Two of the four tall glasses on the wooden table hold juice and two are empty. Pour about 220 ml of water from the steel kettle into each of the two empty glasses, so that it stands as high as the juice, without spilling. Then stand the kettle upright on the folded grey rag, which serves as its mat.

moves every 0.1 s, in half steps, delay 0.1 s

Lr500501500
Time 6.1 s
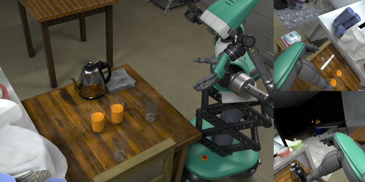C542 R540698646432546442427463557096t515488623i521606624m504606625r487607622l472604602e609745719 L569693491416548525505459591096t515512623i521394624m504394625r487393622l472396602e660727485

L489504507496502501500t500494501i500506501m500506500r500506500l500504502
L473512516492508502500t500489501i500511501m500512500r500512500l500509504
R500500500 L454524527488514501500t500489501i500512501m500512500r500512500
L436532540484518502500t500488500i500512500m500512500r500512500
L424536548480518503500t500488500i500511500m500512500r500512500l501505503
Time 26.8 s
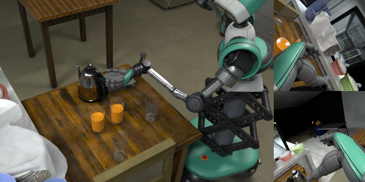C542 R540680646432546442427463557096t515488623i521606624m504606625r487607622l472604602e621721720 L478751560401491494495486599062t515492624i521415625m504415625r488414621l472412609e590775543

L495478495
L499492498502498501500
hold
hold
L500500500i500499500
Lt516491501i501490499m500496501
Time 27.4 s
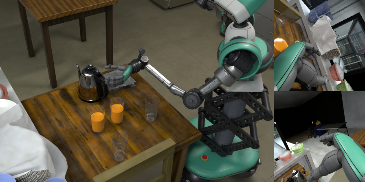C542 R540680646432546442427463557096t515488623i521606624m504606625r487607622l472604602e621721720 L478748559401488490492483598062t515492624i521415625m504415625r488414621l472412609e588774545

Lt542471495i502472494m500481501r499489500l499497499
Lt553447479i504456482m500457495r498474498l496488495
Lt537431461i504460478m500449485r496458488l491475486
Lt498430454i503476483m500460481r496457479l490471479
Lt483455469r497471481l493480484
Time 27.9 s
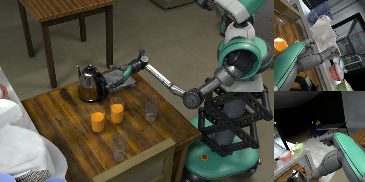C542 R540680646432546442427463557096t515488623i521606624m504606625r487607622l472604602e621721720 L478748559401488490492483598048t576429596i525367606m504365617r485378615l466393600e588774545

Lt487483490i501492493m501489490r499491493
Lt495498500i500502502m501498498l499496495
Lt501502502i498526512m500517510r501511508l499500499
Lt503503502i497550510m500545514r502533512l502517510
Lt505505503i498547500m500554504r503550506l506538512
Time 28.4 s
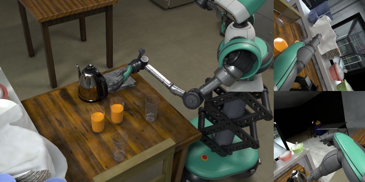C542 R540680646432546442427463557096t515488623i521606624m504606625r487607622l472604602e621721720 L477748559401488490492483598015t560400577i525378611m504363614r484367608l460379587e588774545

Lt504503501i499531492m500542494r502546495l507546503
Lm500521493r501525493l505534494
Lt501501501m500508496
Lr500503498
L498502501l500501499
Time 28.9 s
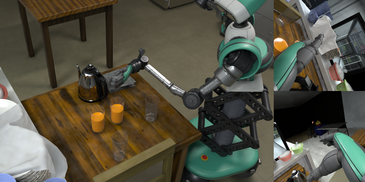C542 R540680646432546442427463557096t515488623i521606624m504606625r487607622l472604602e621721720 L477748559401488490492483598000t564404580i523420605m505415611r486420608l468431592e588774545

L490514501
L478528502e486488495
L469546502e479484491
L466560499e484486500
L471572502500502500500e493492512
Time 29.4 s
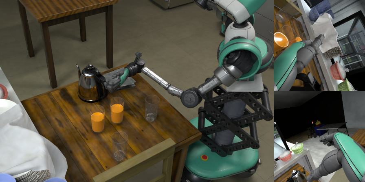C542 R540680646432546442427463557096t515488623i521606624m504606625r487607622l472604602e620721720 L472756559401488490492483598000t564404580i523420605m505416611r486421606l468432591e585772544

L478572504e495494518
L483570507
L484562509
L484544517500502500500
L484524523
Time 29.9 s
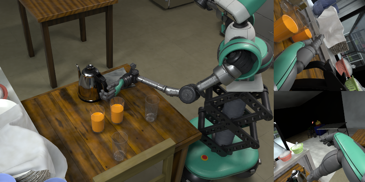C542 R540680646432546442427463557096t515488623i521606624m504606625r487607622l472604602e620721720 L466775561401487491493483598000t564404580i523420605m505416611r486421606l468432591e582769551

L482508526
L484502523
L490502515
hold
hold
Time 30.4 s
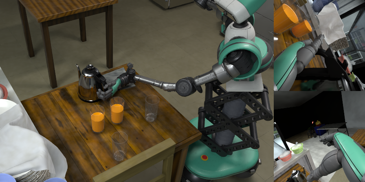C542 R540680646432546442427463557096t515488623i521606624m504606625r487607622l472604602e620721720 L463776566401487491493483598000t564404580i523420605m505416611r486421606l468431591e579765557

L502498499
hold
hold
hold
Lt499499499i500493504m500497502
Lt497496497i501472509m500480508r500490505l500498501
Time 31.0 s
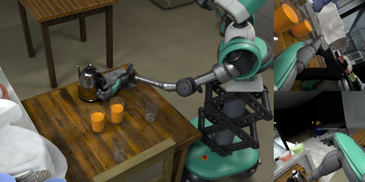C542 R540680646432546442427463557096t515488623i521606624m504606625r487607622l472604602e621721720 L463776566401487491493483598000t564404580i523419605m505416611r486421606l468431591e579765557

Lt494494496i502454503m500458508r499468509l498483508
Lt494494496i503450488m500444493r497448499l495465506
Lt494495497i502467484m500455483r496449487l493455494
Li501485488m500476485r498472487l494467488
Li500499498m500494495r499490492l497485491
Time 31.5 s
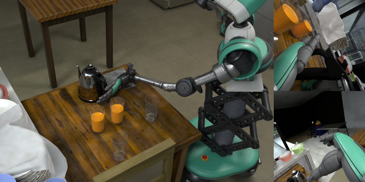C542 R540680646432546442427463557096t515488623i521606624m504606625r487607622l472604602e621721720 L463776566401488491493483598027t557397575i526358599m504350605r483360603l461384591e579765557

Lt500502502i499523515m500508507
Lt503511511i497567518m500554522r501524515l501507506
Lt498522519i495592483m501599498r505578514l506542517
Lt486530522i496571451m501594455r507600474l514576496
Lt477527516m499551440r506570445l515570462
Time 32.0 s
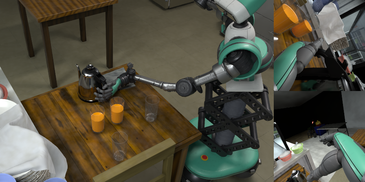C542 R540680646432546442427463557096t515488623i521606624m504606625r487607622l472604602e621721720 L463776566401488491493483598000t555412590i522446602m506432618r486415620l462409604e579765557

Lt482515507m500511461r502525446l518535454
Lt482511505i500498486l507506463
Lt484508506i501494485m501498489l501500477
L502516501501500489500t486511510i501493485m501496491r500497494l500499482
Lt487510509i502491484m501495490r500496493l500498483
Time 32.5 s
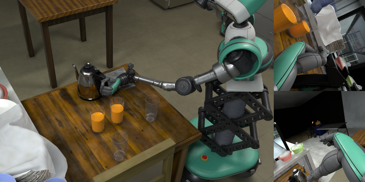C542 R541680647432546442427463557096t515488623i521606624m504606625r487607622l472604602e621721720 L463773566402481491494483598000t546427591i519465577m505464571r490465563l475462564e578764558

Lt485511512i502490483m501494489
L498520501t483513515r500496493l501497484
Lt483515517i503490482m501493489r500495493l501497484
Lt484515518m501492488r500495493
Lt485516519m501491488r500494493l501497485
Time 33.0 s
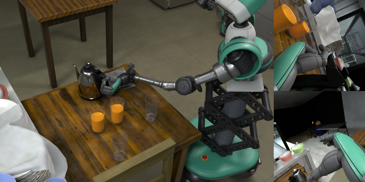C542 R541679646432546442427463557096t515488623i521606624m504606625r487607622l472604602e621721720 L463772566403479491494483598000t551428587i519466575m505465570r490465561l477464560e578764558

Lt483515518m501490488
L496526501t481517521r500493494l501497486
Lt483518521l501497486
Lt482517521i503489483m501490489r499493494l501496486
Lt483518521r499492494l501496486
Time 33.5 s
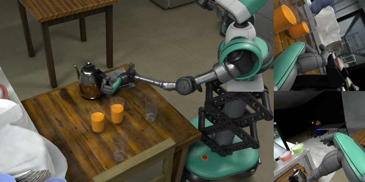C542 R541679646432546442427463557096t515488623i521606624m504606625r487607622l472604602e621721720 L464772566403478491494483598000t553429587i519467574m505465568r491465560l478465558e578764558

Lt481520524
Lt483520524
Lt480518522l500496487
Lr499492495
Lt479519522
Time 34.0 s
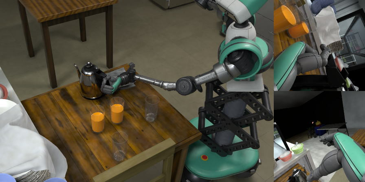C542 R542679646432546442427463557096t515488623i521606624m504606625r487607622l472604602e621721720 L464771566403478490494482598000t554429588i520467574m506465567r490464559l479465556e578764558

Lm501489491
hold
Lt479519522r499492496
Lt479520523i502489485
Lt478519522
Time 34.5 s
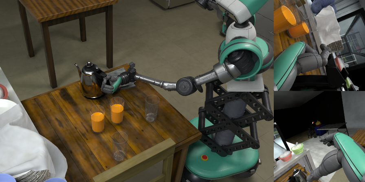C542 R542679646432545442427463557096t515488623i521606624m504606625r487607622l472604602e621721720 L464771566403479491495482598000t555429588i520467573m506464567r490463559l479465556e579765557

Lt478520523m500489492
Lt478519522l499496490
Lt478520523
Lt478519522
Lt477521523l499495490
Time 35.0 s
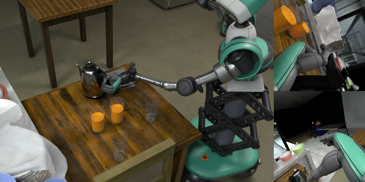C542 R542679646432545442427463557096t515488623i521606624m504606625r487607622l472604602e621721720 L464771566403480491495481598000t555429588i520467573m506464567r490462559l479465555e579765557

Lt477520522m500490493
Lt477521523l499495491
Lt477520522
Lt477521523
Lt476520522i501489486
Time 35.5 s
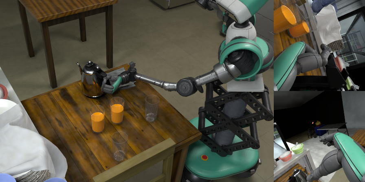C542 R542679646432545442427463557096t515488623i521606624m504606625r487607622l472604602e621721720 L464771566402480491495480598000t556429588i520467573m505464567r490462559l479464555e579765557

Lt476521523
Lt476520522l499495492
Lt476521523i502489486
Lt476520522m501490493r499494496
Lt476521523
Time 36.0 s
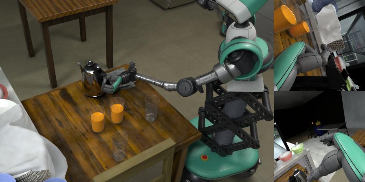C542 R542679646432545442427463557096t515488623i521606624m504606625r487607622l472604602e621721720 L464771566402480492496480598000t556429589i519466573m505464567r490462558l479464555e579765557

Lt475521522
Lt475522522
Lt475521522i503489487
Lt475522523l499495493
Lt475521522
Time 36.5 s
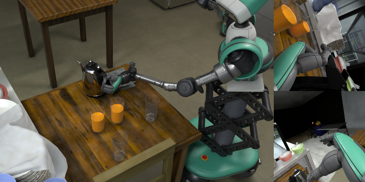C542 R542679646432545442427463557096t515488623i521606624m504606625r487607622l472604602e621721720 L464771566402481492496479598000t556429588i519466572m506464567r490462558l479464555e579766556

Lt474522523
Lt474521522r499494497
Lm500490494
Lt473521523
hold
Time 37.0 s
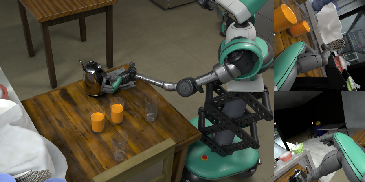C542 R542679647432545442427463557096t515488623i521606624m504606625r487607622l472604602e621721720 L464771567402482492496479598000t558430589i520466572m505463566r490462558l479464555e579766556

Lt472520522m500489494r499495497l498495493
hold
Ll498495494
L494532493t471519522
L495520491491496490500i502488488
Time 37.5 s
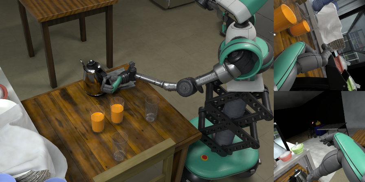C542 R542679647432545442427463557096t515488623i521606624m504606625r487607622l472604602e621721720 L464771567402482492496479598000t558430589i520466572m505463566r490462558l478463555e579766557

L497508490492498494500
L499490488491498496500r499496498l499495493
L500470485492500500500t470519522
L506446478493504504500m501489494r500496498e507508457
L513426472494510508500i503488487e511510441
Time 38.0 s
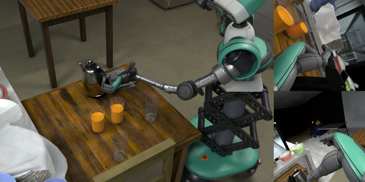C542 R540680647432546442427463557096t515488623i521606624m504606625r487607622l472604602e620721720 L464768565402481494498482598000t558432591i518466574m504463567r489462558l478463555e581768553

L516414469499514511500t471517520l499496493e514510436
L517424470501514510500t470516520r500497498
L514442475502512506500t471516519m502490493
L510460483504508505500t470515519i504488486
L506478490m502490492
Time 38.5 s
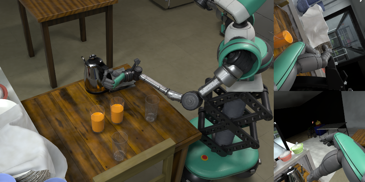C542 R540679646432546442427463557096t515488623i521606624m504606625r487607622l472604602e621721720 L467752558403476507510489599000t557432590i518466574m505463568r490462558l477463555e585771536

L503488497t469514519i505488486m502490492l499496492
L502492501507502502500r501497498
Lt468513519
Lm502490492
Lt467512518i505488486r500498498
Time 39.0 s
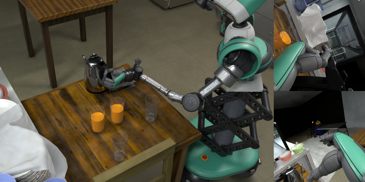C542 R540680646432546442427463557096t515488623i521606624m504606625r487607622l472604602e620721720 L467751557404475508512489599000t557432590i519466574m505463567r490462559l478463555e585771535

L502488499t468512518m503490492
L503472497507502504500t466512518
L506452492510506506500t467511518
L513436480510512508500t466511517i505488486l499496491e505494465
L522428467510516508500e514494444
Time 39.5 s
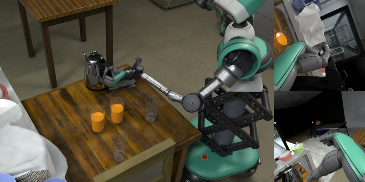C542 R540680646432546442427463557096t515488623i521606624m504606625r487607622l472604602e621721720 L468743556405472512516488598000t557432590i519466574m506463568r490462558l478463555e586770531

L534424449508520506500t465510517
L541428437506524507500
L546434427504526505500r500498498
L549442420503528503500t465509517
L549450416501528504500t465510517m502490492
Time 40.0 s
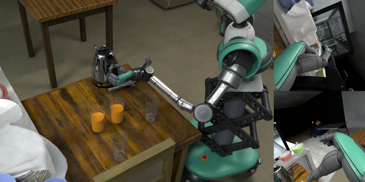C542 R540680646432546442426463557096t515488623i521606624m504606625r487607622l472604602e620721720 L477729542410470530535489593000t557432590i519466574m506463567r490462558l478463555e594768512

L551458413501528504500t465509516l499496491
L550466411501530502500
L550468411498530501500
L550474411498528501500t465508516
L550480411499526502500m501490491e583470469
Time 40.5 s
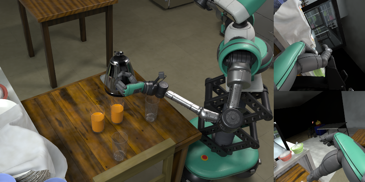C542 R540680646432546442426463557096t515488623i521606624m504606625r487607622l472604602e621721720 L491722518423472558561496579000t557432590i519466574m506463567r490462558l478463555e620749483

L554488410499526502500r500498499e575490486
L557494412498524501500
L559508413498522499500t465507516l500496491
L561520419496520501500t465507515
L559534430496518501500i505489486
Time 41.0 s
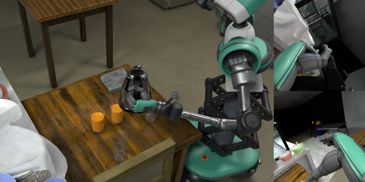C542 R540680646432546442427463557096t515488623i521606624m504606625r487607622l472604602e620721720 L505724499437476574576502565000t557431591i519466574m505463567r490462559l478463555e635753484

L556542441498516501500t465507515l499496492
L548546458500512500500
L536544471500508500500m502490492r500499499
L521536486e509510510
L511524495503502497500e507502504
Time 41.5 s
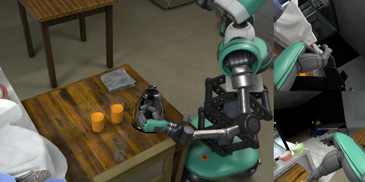C542 R540680646432546442427463557096t515488623i521606624m504606625r487607622l472604602e620721720 L517737487446480582582507556000t557431591i520466574m506463567r490462559l478463555e640765493

L504510501e504498499
Lt465506515
Lr499499499
hold
Lt465506514
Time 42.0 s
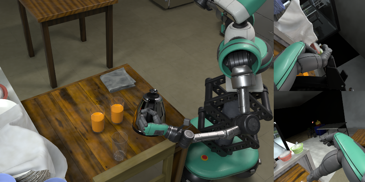C542 R540680646432546443427463557096t515488623i521606624m504606625r487607622l472604602e620721720 L518740486447480582583507556000t557431591i520466574m506463567r490462559l478463555e640767494

Li504489485
hold
L501492502503500497500
L501494504501500498500r500498499
L502494506499500498500
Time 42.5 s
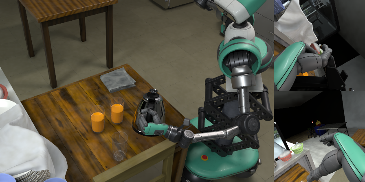C542 R540680646432546443427463557096t515488623i521606624m504606625r487607622l472604602e620721720 L518740486447480582583508556000t557431591i519466574m506463567r489462559l478463555e640767494

L502496508498500499500r501498499
L502496508496500499500
L502496508494500500500
L503490510492500500500t465505514l499495493
L503486512490500501500r500499498
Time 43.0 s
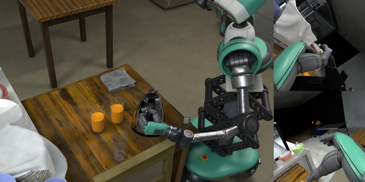C542 R540680646432546443427463557096t515488623i521606624m504606625r487607622l472604602e620721720 L518740488447486584582515555000t557431591i519466574m506463567r490462559l478463555e639768495

L503484512490502501500
L503482512489500499500
L503480512487500499500t465505513
L504480513487500499500m501490492
L504480513489500499500
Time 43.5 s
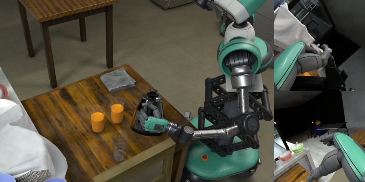C542 R540680646432546442427463557096t515488623i521606624m504606625r487607622l472604602e620721720 L518738491448495585582525552000t557431590i520466574m506463567r490462558l478463555e639766493

L505482511493500498500
L505484509493500498500
L504486507495500497500
L502486506497500497500r499498499
L502488506498500499500l499496492
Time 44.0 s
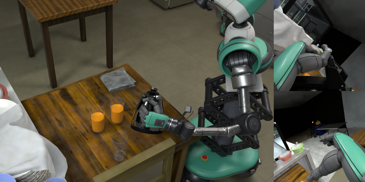C542 R540680646432546442427463557096t515488623i521606624m504606625r487607622l472604602e620721720 L518736493448501585582529550000t557431590i519466574m505463567r490462558l478463555e640765492

L504488505498500499500
hold
Lt466504513i504489485
L502492501m502490491r500498499
hold
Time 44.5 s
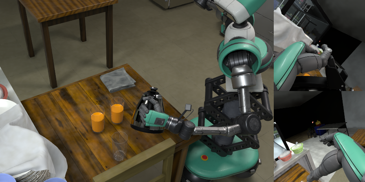C542 R540680646432546443427463557096t515488623i521606624m504606625r487607622l472604602e620721720 L518735494448503585581531549000t557431590i519466574m505463567r490462559l478463555e640765492

hold
hold
L502492501499500496500r501499499
hold
hold
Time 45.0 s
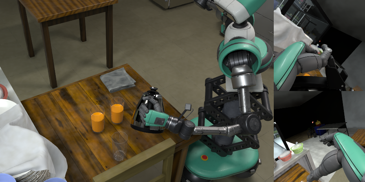C542 R540680646432546443427463557096t515488623i521606624m504606625r487607622l472604602e620721720 L518735494448504585581531549000t557431590i519466574m506463567r490462559l478463555e640764492

Lr500499498
hold
hold
L503492503
L504490505499500498500
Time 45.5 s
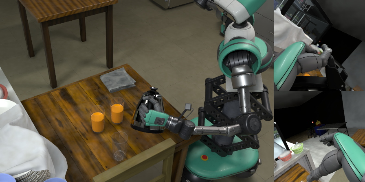C542 R540680646432546442427463557096t515488623i521606624m504606625r487607622l472604602e620721720 L518735494448504585581531549000t557431590i519466574m506463567r490462558l478463555e640764492

L504488507496500499500e508484490
L504486507495500497500m501490492e509482487
L504486507495500497500e507484488
L504490507495500497500
Lt466503512
